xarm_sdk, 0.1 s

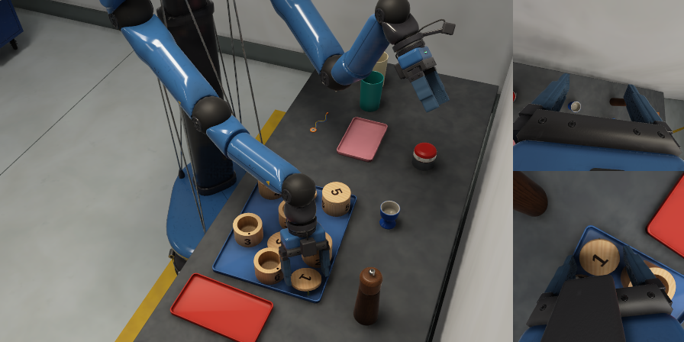R 792 -117 41, 34 -12 -93, -21 -98 5, 83. L 737 254 361, 75 4 -66, 44 -77 45, 94. Camera 1418 -508 1146, -64 29 -71, 47 88 -6
right.set_servo_cartesian([791.7, -116.8, 40.8, 177.0, -20.7, -11.3])
right.set_gripper_position(748)
left.set_servo_cartesian([736.9, 254.4, 360.6, 145.5, -36.9, 52.1])
left.set_gripper_position(850)

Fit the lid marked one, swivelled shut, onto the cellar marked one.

right.set_servo_cartesian([796.0, -117.8, 30.3, 177.1, -20.9, -11.2])
left.set_servo_cartesian([736.9, 254.8, 360.5, 145.4, -36.9, 52.1])
